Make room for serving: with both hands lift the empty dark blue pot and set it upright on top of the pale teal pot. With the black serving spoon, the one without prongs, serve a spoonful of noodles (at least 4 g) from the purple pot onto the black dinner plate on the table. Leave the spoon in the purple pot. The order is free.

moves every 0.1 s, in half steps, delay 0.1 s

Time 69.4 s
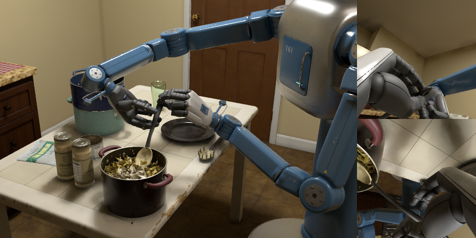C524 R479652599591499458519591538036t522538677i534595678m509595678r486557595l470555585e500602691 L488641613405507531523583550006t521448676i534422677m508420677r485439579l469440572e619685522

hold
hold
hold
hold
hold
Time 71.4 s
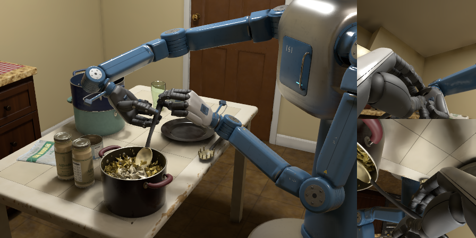C524 R480652599591498458519591537017t522546677i534584678m509584678r486557595l470555585e500602691 L488641613405507531523583550005t521448676i534422677m508420677r485439579l469440572e619685522

Rt499505500i500494500m500494500
Rt500505500m500494500
Rt500502499m500499499
Rt501516495i498491497m499493496r500500497l500500498
Rt503531488i496484493m499486492r500500496l501500496
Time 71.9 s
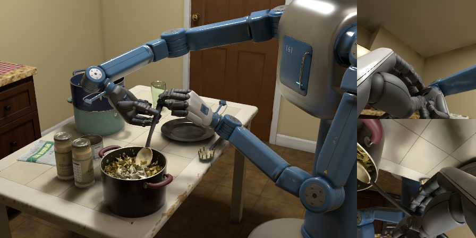C524 R480652599591498458519591538009t521549677i534580679m509578678r486557594l470555585e500602691 L488641613405507531523583550005t521448676i534422677m508420677r485439579l469440572e619685522

Rt505540482i495479490m498481489r500500496l501501496
Rm498482490r500500496l501501496
Rt504539483i495478491m499482490r500500496l501501496
Rr500500496 L502498498
Rr500501496l500501497
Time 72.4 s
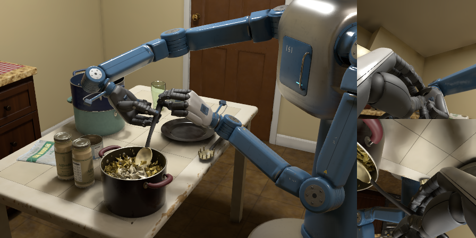C524 R480652598591498458519591538005t521551676i533579678m508577677r486557587l470557578e500602691 L488641613405507531523583550005t521448676i534422677m508420677r485439579l469440572e619685522

Rr500501496l500501497
hold
Rr499501496l500501497
hold
hold
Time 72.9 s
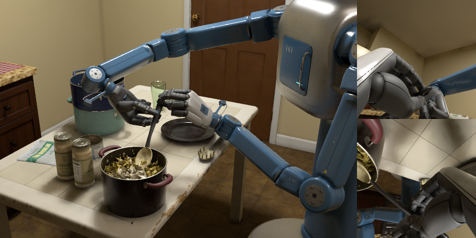C524 R480652598591498458519591538006t521551676i533579679m509577677r486558582l469558573e500602691 L488642613405507531523583550005t521448676i534422677m508420677r485439579l469440572e619685522

Rm499482491r500502498l500501499
hold
hold
hold
hold
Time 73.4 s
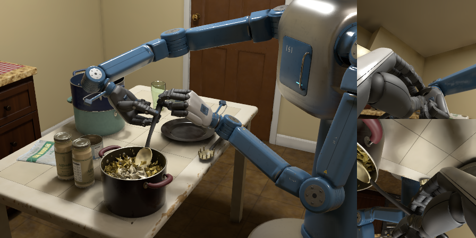C524 R480652599591498458519591538006t522551676i533579679m511577678r486560579l469560572e500602691 L488642613405507531523583550005t521448676i534422677m508420677r485439579l469440572e619685522

hold
hold
hold
hold
hold
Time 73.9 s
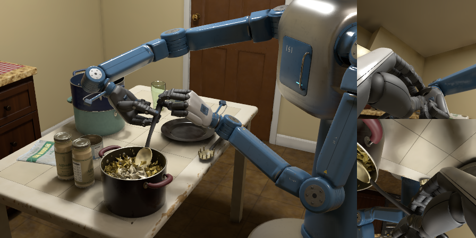C524 R480652599591498458519591538006t522551676i533579678m511577678r486560579l469560572e500602691 L488642613405507531523583550005t521448676i534422677m508420677r485439579l469440572e619685522

hold
hold
hold
Rt502539483r499501500
hold
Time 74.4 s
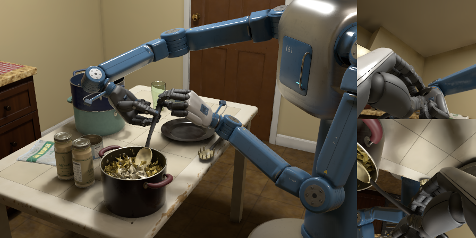C524 R480652599591498458519591538006t522551676i533579678m511577678r486560579l469560572e500602691 L488642613405507531523583550005t521448676i534422677m508420677r485439579l469440572e619685522

hold
hold
hold
hold
hold
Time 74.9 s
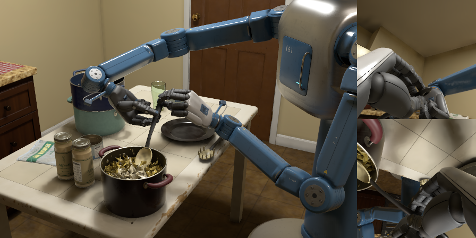C524 R480652599591498458519591538006t522551676i533579678m511577678r485561580l469560572e500602691 L488642613405507531523583550005t521448676i534422677m508420677r485439579l469440572e619685522

hold
hold
Rt501539483i497479491 Lt500479492i497513495m500510495
hold
hold
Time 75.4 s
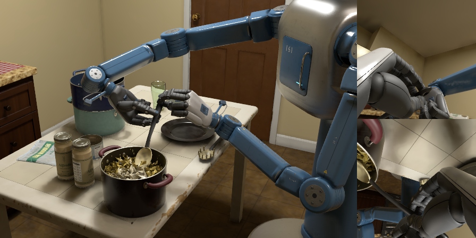C524 R480652599591498458519591538005t523551676i535578678m511577678r485561580l469560572e500602691 L488642613405507531523583550005t521448676i533422677m509420677r485439579l469440572e619685522

Ri494481492
hold
hold
hold
hold
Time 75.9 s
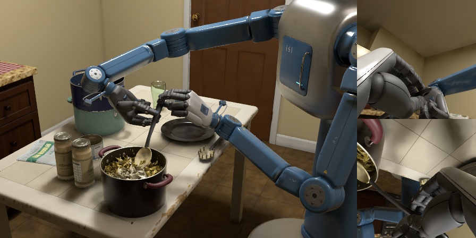C524 R480652599591498458519591538006t522551676i533579678m511577678r485561580l469560572e500602690 L488642613405507531523583550005t521448676i533422677m509420677r485439579l469440572e619685522

hold
hold
R503500495 L501500496
R503502492500500502500 L501504494498500502500
R502508488499500504500 L501510490499500504500
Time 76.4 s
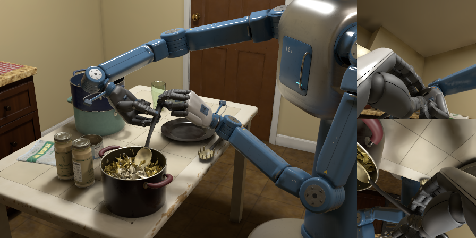C524 R480652598591498458519591538006t522551676i533579678m511577678r485561580l469560572e500602690 L488642612405507531522583550005t521448676i533422677m509420677r485439579l469440572e619685522

R500512484497500505500 L500516486497500505500
R499514480497500505500 L499518482497502505500
R499514478495502507500 L499518480497502507500
R501514478495502507500 L501518478497502505500
R503512477497502505500 L501516478496502503500
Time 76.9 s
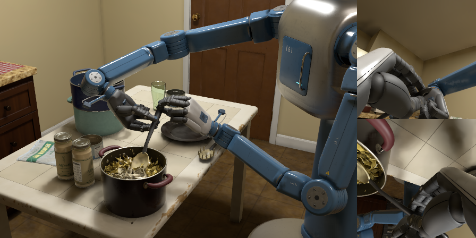C524 R479657594591501458515593535006t522551676i533579678m511577678r485561580l469560572e500603687 L488647608405504532519586548005t521448676i533422677m509420677r485439579l469440572e619684517

R503512477496504503500 L500514476494502503500
R503512477496504503500m496481490 L500512476494502503500
R502510475494504503500 L500512476496502503500
R500510476494504503500 L500512474496504503500
R501510478494504501500i497480491m503483491 L500514476494504501500
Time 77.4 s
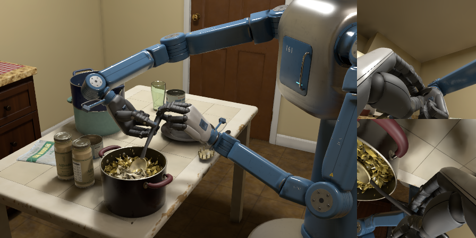C524 R479660588590501456514594530005t520551676i533579678m504576678r485561580l469560572e500606685 L488651603406503534518588544005t521448676i533422677m509420677r485439579l469440572e620681509

R501510478494504501500 L500514476494502501500
R503508477494504503500 L502512475494502503500e493486469
R501508478494504503500 L502512475494502503500
R501508478494504503500 L501512478494502503500
R501506478494504503500t500539483i496481492m498482490 L501510480494502503500
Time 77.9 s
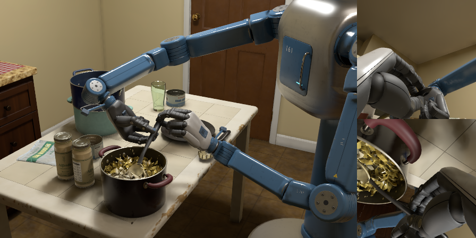C524 R478663582588500453513596525005t522551676i534579678m509577678r485561580l469560572e500609682 L488655597407503536518591538005t521448676i533422677m509420677r485439579l469440572e620678501

R502504484496502503500 L502506484496502501500
R502502488 L501504490498502500500
R501498494498502502500
hold
hold
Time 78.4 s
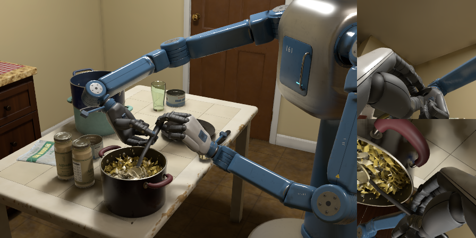C524 R478665579588500452512597523005t522551676i535578678m508577678r485561580l469560572e500610680 L488657594407503537517592536005t521448676i533422677m509420677r485439579l469440572e620676497

hold
hold
hold
hold
hold
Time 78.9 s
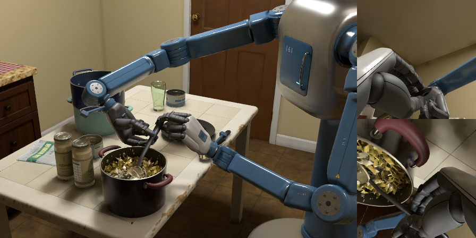C524 R478665579588500452512597523005t522551676i535578678m508577678r485561580l469560572e500610680 L488657594407503537517592536005t521448676i533422677m509420677r485439579l469440572e620676497

hold
hold
hold
hold
Lt501479493
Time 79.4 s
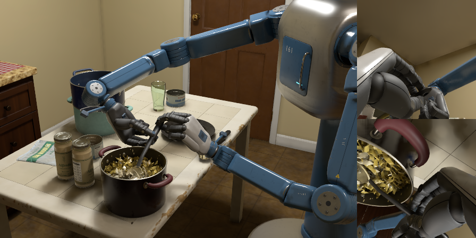C524 R478665579588500452512597523005t522551676i535578678m508577678r485561580l469560572e500610681 L488657594407503537517592536005t521448676i533422677m509420677r485439579l469440572e620676497

hold
hold
hold
hold
hold
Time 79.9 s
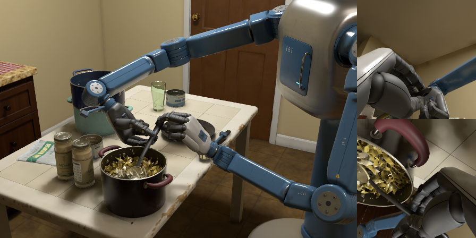C524 R478665579588500452512597523005t522551676i535578678m508577678r485561580l469560572e500610681 L488657594407503537518592536005t521448676i533422677m509420677r485439579l469440572e620676497

Rt499539483m500483491
hold
hold
hold
hold
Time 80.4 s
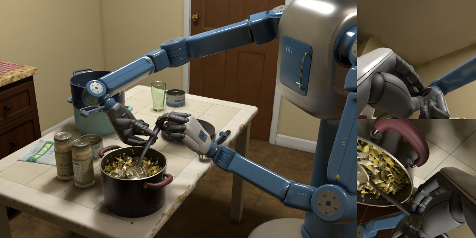C524 R478665579588500452512597523005t523551676i536578678m511577678r485561580l469560572e500610681 L488657594407503537517592536005t521448676i533422677m509420677r485439579l469440572e620676497

hold
hold
hold
hold
hold
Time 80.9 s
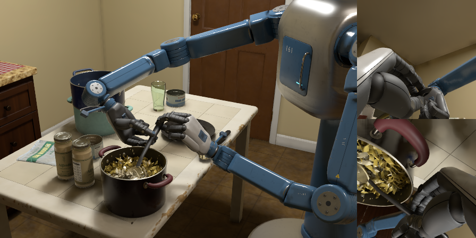C524 R478665579588500452512597523005t523551676i536578678m511577678r485561580l469560572e500610681 L488657594407503537517592536005t521448676i533422677m509420677r485439579l469440572e620676497

hold
hold
hold
R503494495500500500500 L503492495t502479493
R503488492502500500500 L503488493504500499500
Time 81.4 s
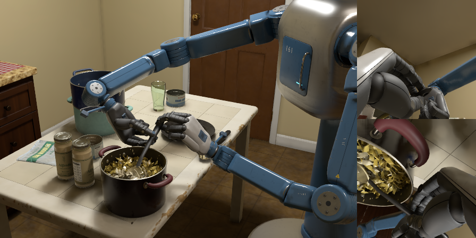C524 R478664579588500452512597523005t523551676i536578678m511577678r485561580l469560572e500610681 L488657594407503537518592536005t521448676i533422677m509420677r485439579l469440572e620676497

R504482487506498501500e490482473 L502478488508498499500
R504476483510498501500 L502472484510496499500
R505472479512498500500 L503466481512496500500
R507472481510496499500 L503468481512498500500
R506480485 L504478487506498501500
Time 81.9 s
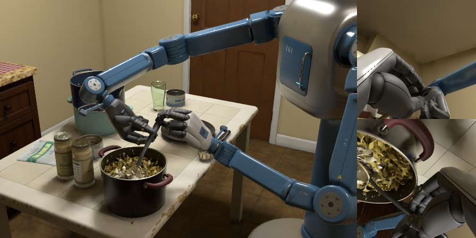C524 R478660576589503454513594531005t523551676i536578678m511576678r485561580l469560572e499606676 L488651590406501535518588544005t521448676i533422677m509420677r485439579l469440572e622677497

R507488491500498502500 L503490495
R508500499494500503500 L505504505494498503500
R509506505488500504500 L506514513490500503500
R511512508484500504500 L507522517486500504500
R509512509484500504500 L506522515486500504500
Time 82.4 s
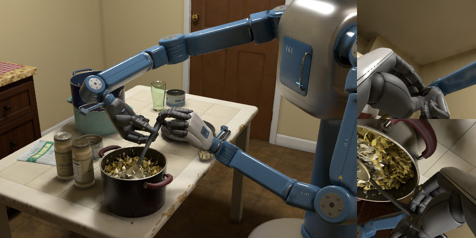C524 R479660576589503455511595529005t523551676i536579678m511577678r485561580l469560572e498605676 L489651590406501534516590541005t521448676i533422677m509420676r485439579l469440572e622677496

R509512507484500504500 L508522515486500504500
R509512507484500504500 L508524513486500504500
R509512507484500504500 L506524513486502504500
R509514507484502504500 L506524513486502502500
R509514505486502504500 L506524511486502502500
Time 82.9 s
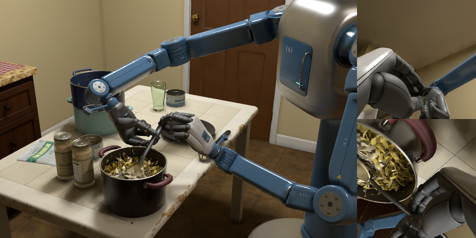C524 R480664578589500455508598516005t523551676i536579678m511577678r485561580l469560572e501610683 L490658594406502534513595530005t521448676i533422677m509420676r485439579l469440572e621677496

R509512505486500504500 L505524509486500504500
R508512503484500504500 L505524509486500504500
R507510503486502504500 L505522509486502504500
R507504505488502504500 L503514510488502502500
R505498505488500502500 L503508510490500501500
